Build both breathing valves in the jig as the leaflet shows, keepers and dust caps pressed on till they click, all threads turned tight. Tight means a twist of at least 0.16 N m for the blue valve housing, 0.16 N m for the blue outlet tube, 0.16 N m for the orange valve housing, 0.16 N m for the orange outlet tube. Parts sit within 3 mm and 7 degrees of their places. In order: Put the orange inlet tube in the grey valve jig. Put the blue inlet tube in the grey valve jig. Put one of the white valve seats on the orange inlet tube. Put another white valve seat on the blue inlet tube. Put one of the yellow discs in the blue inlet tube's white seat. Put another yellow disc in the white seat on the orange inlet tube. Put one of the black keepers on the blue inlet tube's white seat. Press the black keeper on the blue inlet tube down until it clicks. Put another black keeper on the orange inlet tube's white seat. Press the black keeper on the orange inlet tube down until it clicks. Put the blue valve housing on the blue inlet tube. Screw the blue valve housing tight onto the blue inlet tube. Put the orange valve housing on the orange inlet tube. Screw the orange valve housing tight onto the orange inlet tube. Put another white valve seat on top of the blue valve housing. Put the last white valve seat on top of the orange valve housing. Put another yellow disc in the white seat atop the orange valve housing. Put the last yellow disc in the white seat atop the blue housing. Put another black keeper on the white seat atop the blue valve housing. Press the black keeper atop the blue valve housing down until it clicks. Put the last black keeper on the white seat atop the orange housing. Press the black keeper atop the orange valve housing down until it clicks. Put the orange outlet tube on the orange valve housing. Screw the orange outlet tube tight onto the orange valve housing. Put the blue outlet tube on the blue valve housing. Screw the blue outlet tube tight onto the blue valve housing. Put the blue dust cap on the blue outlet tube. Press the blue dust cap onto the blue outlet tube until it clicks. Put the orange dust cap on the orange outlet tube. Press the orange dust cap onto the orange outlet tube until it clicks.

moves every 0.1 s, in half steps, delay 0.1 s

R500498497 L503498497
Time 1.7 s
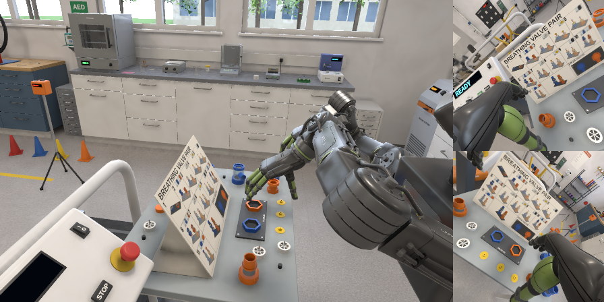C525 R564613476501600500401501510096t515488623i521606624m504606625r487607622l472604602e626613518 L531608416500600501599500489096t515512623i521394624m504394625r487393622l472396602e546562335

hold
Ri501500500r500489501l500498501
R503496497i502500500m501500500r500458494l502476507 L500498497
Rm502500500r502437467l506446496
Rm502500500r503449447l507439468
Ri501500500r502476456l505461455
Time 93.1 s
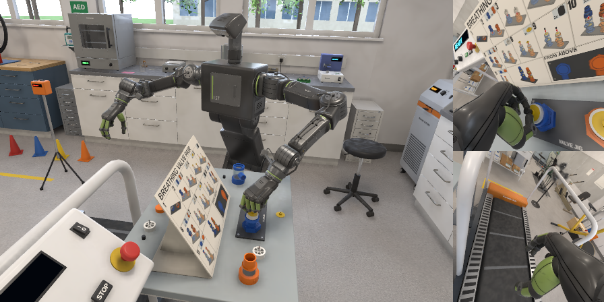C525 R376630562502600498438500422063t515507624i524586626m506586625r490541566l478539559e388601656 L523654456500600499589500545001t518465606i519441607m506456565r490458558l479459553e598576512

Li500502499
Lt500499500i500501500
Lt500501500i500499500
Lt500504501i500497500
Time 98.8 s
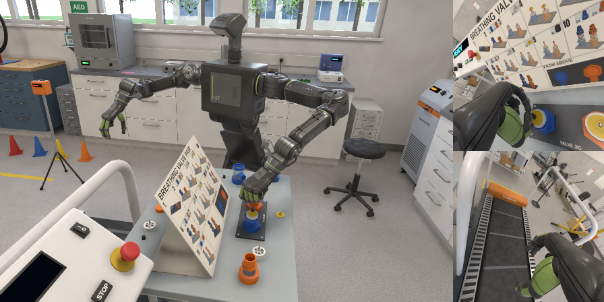C525 R376630562502600498438500422063t515507624i524586626m506586625r490541566l478539559e388601656 L521645461500600500594500534000t517464605i520443607m507455564r490458557l478459552e600574513

L471482594501552502500t500512501i498487501m500500506r500502508
L470486599500556500500t500505500m499500506
Re500504497 L467486599500556500500i499500500m499501505r500500502l500500502e495494497
L466484600503556500500t500499500m500501504
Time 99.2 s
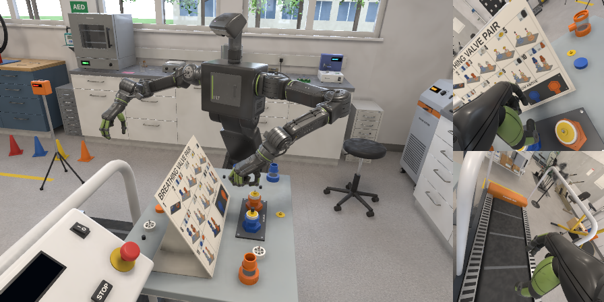C525 R376630562502600498438500422063t515507624i524586626m506586625r490541566l478539559e388601656 L514642482500600499600500494017t517475606i518431608m506456572r490460565l479461559e601574514

L467484599503556500500r500500501
L467486599501556502500i500501500m500500501
L467486599501554502500
L470486599502554499500e460494476
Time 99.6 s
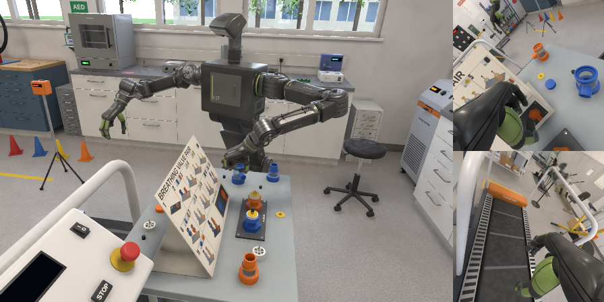C525 R376630562502600498438500422063t515507624i524586626m506586625r490541566l478539559e388601656 L506639506500600500586500449015t517474606i518432608m506457574r490460566l478461560e597574511

L470486599502556499500t501499500i500501500e452490472
L469486598501556502500e446492472
L469492598501554502500
L469506598500554500500t500499500
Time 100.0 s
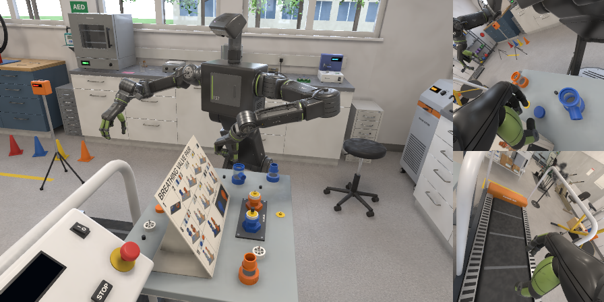C525 R376630562502600498438500422063t515507624i524586626m506586625r490541566l478539559e388602656 L500637525500600500562500421014t518473606i518433608m506457574r490460566l478461560e585572505

R501496502 L471526591500550500500
L478550577501544502500
L484572560503532500500e428534484
L492588538500520500500
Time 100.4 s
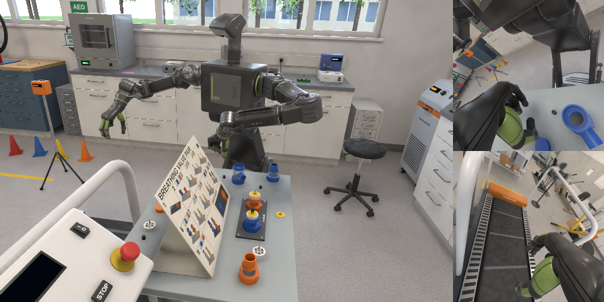C525 R376630562502600498438500422063t515507624i524586626m506586625r490541566l478539559e388602656 L494647542500600500533500405013t517473606i518433608m506457574r490460566l478461560e568577500

L498588517498510501500
L502570506
L504546502
L503520500
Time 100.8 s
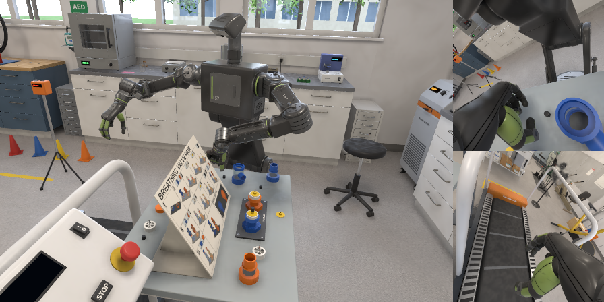C525 R376630562502600498438500422063t515507624i524586626m506586625r490541566l478539559e388602656 L494663544500600500528500404013t517473606i518433608m506457574r490460566l478461560e563586500

hold
L501498502500500500500
hold
L506502501
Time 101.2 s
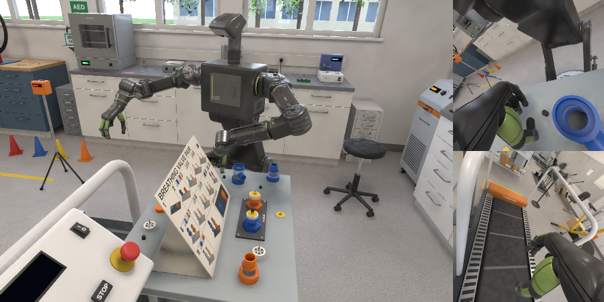C525 R376630562502600498438500422063t515507624i524586626m506586625r490541566l478539559e388602656 L493664545500600500528500404013t517473606i518433608m506457574r490460566l478461560e563586500

L518516503
L526528507i500501500e511510504
L522534505501502502500t500497499i500503499m500500498r500500499l500500499e505512503
L515534503t500500499i500501500m501500500r500500501l501500500
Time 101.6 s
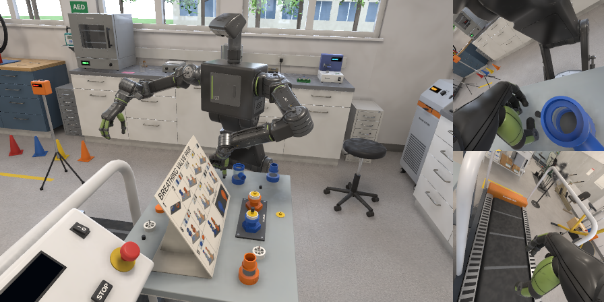C525 R376630562502600498438499422063t515507624i524586626m506586625r490541566l478539559e388601656 L497669545500600500528500404012t517472606i518434608m506457574r490460566l478461560e565588500

L508532504500500500500t500498499i500503499m500500499r500500499l501500499
L503526503t500501500i500501500m500500501r500500501l501500500
Lt500498500i500503499m500500499r500500499l500500499
L503502500t500500501i500500501
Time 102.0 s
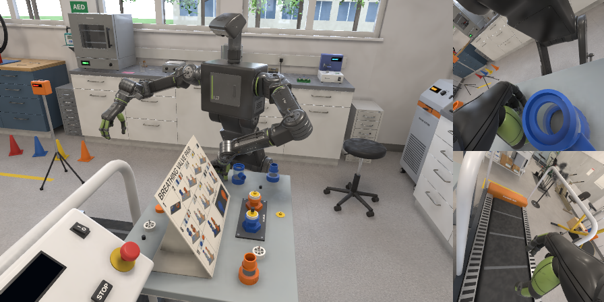C525 R376630562502600498438500422063t515507624i524586626m506586625r490541566l478539559e388601656 L498675546500600500528500404010t517471606i518436607m506457573r490460566l479461559e564592501

Lt500499500i500501500m500500501r499500500l500501500
Lt500497499i500503499m500500498r500499498l500500498
Lm500500497r500500497
Li500503499l501500497
Lt500498500i500502500m500500497r500500497l501499498
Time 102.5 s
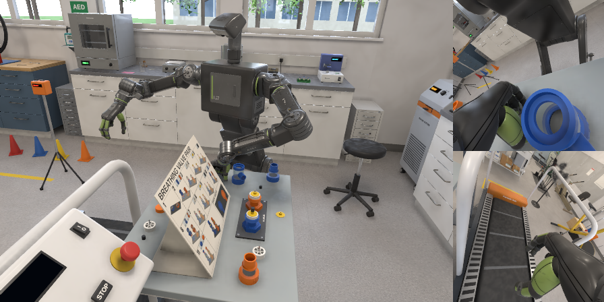C525 R376630562502600498438500422063t515507624i524586626m506586625r490541566l478539559e388601656 L498675546500600500528500404005t517468605i518439606m507457571r490460563l479461557e564592501

Li500502500m500500497r500500497l501499498
Lt500498500i500502500m500500497l500500498
Li500502500m500500497r500499497l500500498
Lt500498500i500503500
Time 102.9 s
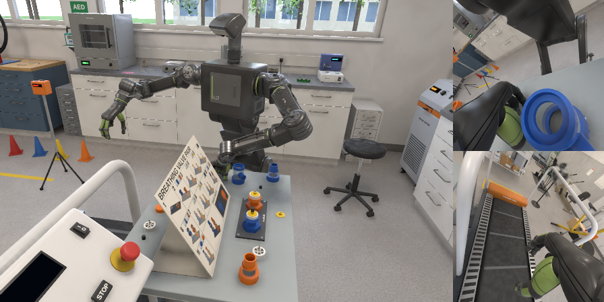C525 R376630562502600498438500422063t515507624i524586626m506586625r490541566l478539559e388601656 L498675546500600500528500404003t517466605i518441606m507457567r490460560l479460554e564592501

Lm500499498l500499499
L503500500t501497499r499499499l500499499
hold
Li501503499
Lt500497499r500499499
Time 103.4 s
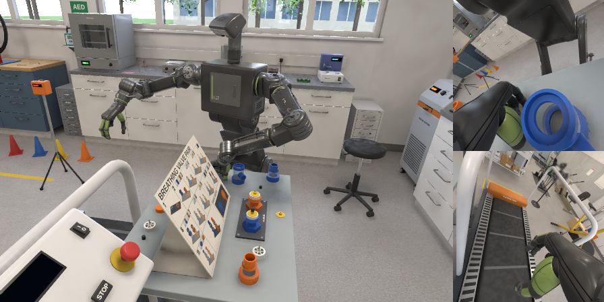C525 R376630562502600498438500422063t515507624i524586626m506586625r490541566l478539559e388601656 L498675546500600500528500404002t518466605i518441607m507456565r490458558l478459553e564592501

hold
L503494500i500503499
L503472500
L503444500
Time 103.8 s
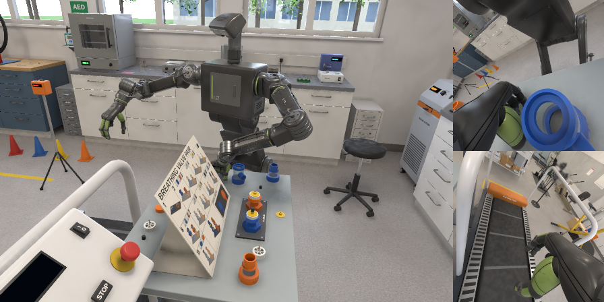C525 R376630562502600498438500422063t515507624i524586626m506586625r490541566l478539559e388601656 L498674546500600500528500404002t518466606i519442607m507456565r490458557l478459552e565590501

L503418497
L505408491500494500500e529448497
L516414469500482500500e551448505
L528432446500470500500e575458516
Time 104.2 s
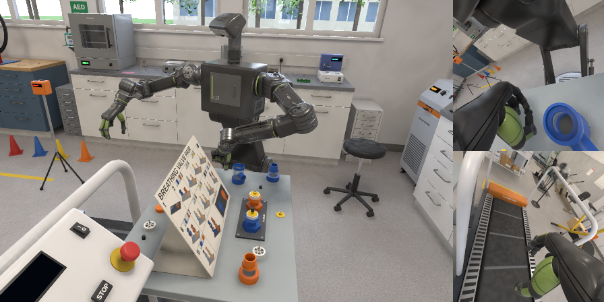C525 R376630562502600498438500422063t515507624i524586626m506586625r490541566l478539559e388602656 L499656544500600500531500405002t517466606i518442607m507456565r490457557l478459552e573580501

L539460424500458500500
L544482412502452499500
L546492408502450499500
L545494409500448500500
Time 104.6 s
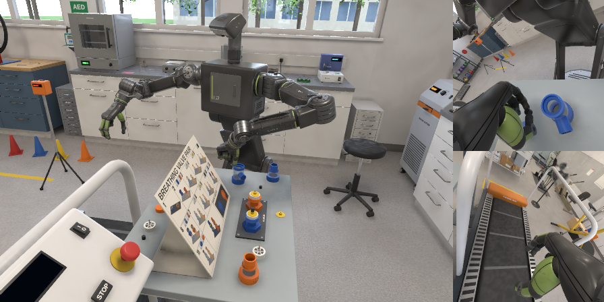C525 R376630562502600498438499422063t515507624i524586626m506586625r490541566l478539559e388601656 L508649524500600501564501423002t517466606i518442607m507456565r490457557l478459552e592577508

L545494409500448500500
L545494409499450498500
L543494411499450498500e541490528
L543494411500450500500
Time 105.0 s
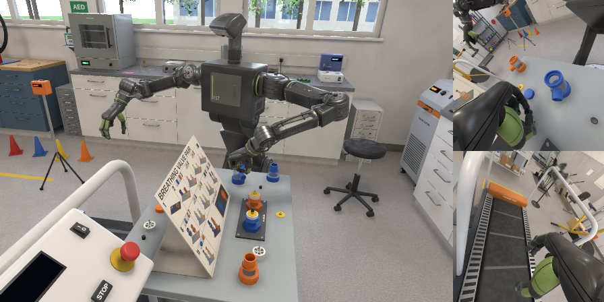C525 R376630562502600498438499422063t515507624i524586626m506586625r490541566l478539559e388601656 L517648506500600501586501449002t517466606i518442607m507456565r490457557l478459552e604576516

L545494409498450501500
L541498417497454500500
L532512438499466498500
L520520461499478498500
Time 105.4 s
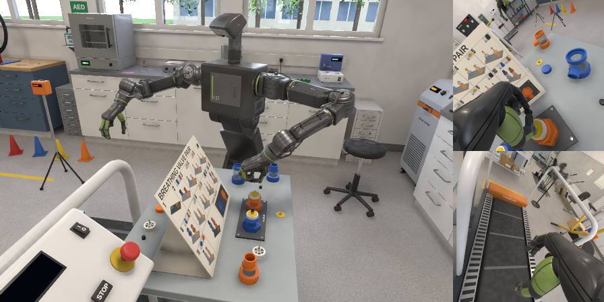C525 R376630562502600498438499422063t515507624i524586626m506586625r490541566l478539559e388602656 L526647487499600501598501482002t517466606i518442607m507456565r490457557l478459552e608576520

L509514485
hold
L500498503
hold
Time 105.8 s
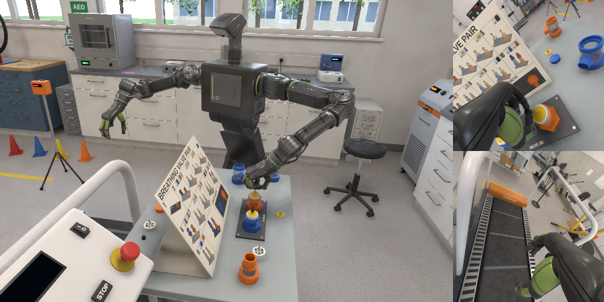C525 R376630562502600498438500422063t515507624i524586626m506586625r490541566l478539559e388602656 L527650484500600500599500489002t517466606i518442607m507456565r490457557l478459552e608577520

L501498504
L500500510498498501500
L501502514
L502504509
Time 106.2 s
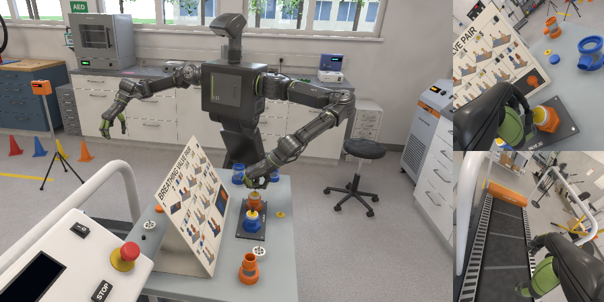C525 R376630562502600498438500422063t515507624i524586626m506586625r490541566l478539559e388602656 L527651485499600500599501490002t517466606i518442607m507456565r490457557l478459552e609577521

L501506504
L501506502
L501508502
L501510502
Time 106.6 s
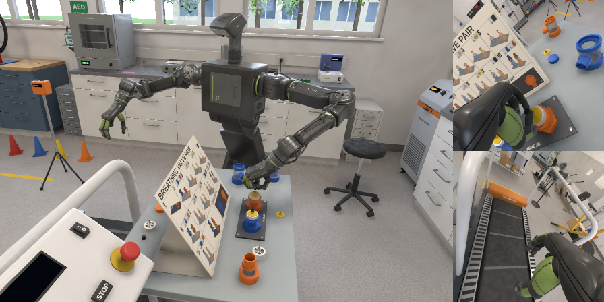C525 R376630562502600498438500422063t515507624i524586626m506586625r490541566l478539559e388602656 L527652485499600500599501489002t517466606i518442607m507456565r490457557l478459552e609577520

L500510503
hold
L501500502
hold
hold
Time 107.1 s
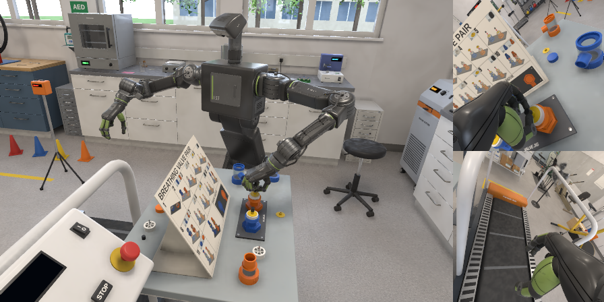C525 R376630562502600498438499422063t515507624i524586626m506586625r490541566l478539559e388602656 L527654485499600500599501489002t517466606i518442607m507456565r490457557l478459552e608578520

Lt500498499
Lt500499500i500501500
Lt500502500i500498500
Lt500503501i500497500
Lt500503500
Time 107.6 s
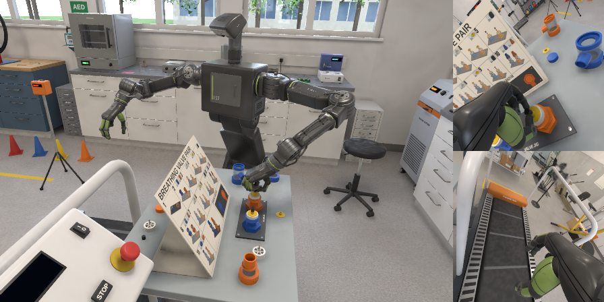C525 R376630562502600498438500422063t515507624i524586626m506586625r490541566l478539559e388602656 L527654485499600500599501489005t517467606i518440607m507456565r490457557l478459552e608578520

hold
L501496502i499498501m500501504r500500502l500501502
L501490502m500500506r500503504l501502503
L501482502m500500506r500502506l500501505
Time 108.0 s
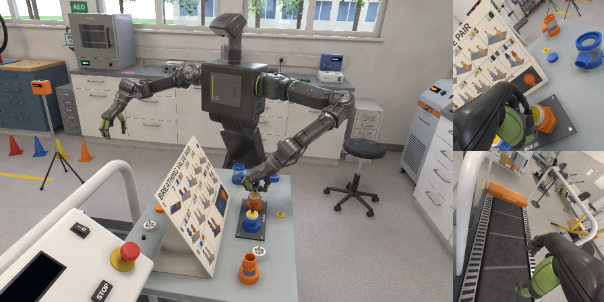C525 R376630562502600498438500422063t515507624i524586626m506586625r490541566l478539559e388602656 L527653485499600500599501489007t517469606i518438608m507456568r490458559l478460554e609577520

L498478501m500500505
L497480500r500500504l500500503
hold
Lm500500502r500500502l501500501
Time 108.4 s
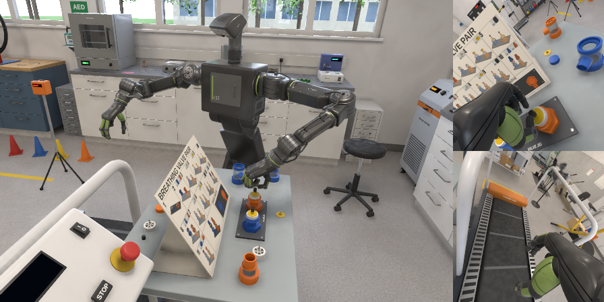C525 R376630562502600498438500422063t515507624i524586626m506586625r490541566l478539559e388602656 L527650485499600500599501489008t517469606i518437608m507457573r490460565l478461558e609577521

L501498502t500498501i500503500l501500501
Lt500495501i501505500r500500501
Li501505500
Li501505500
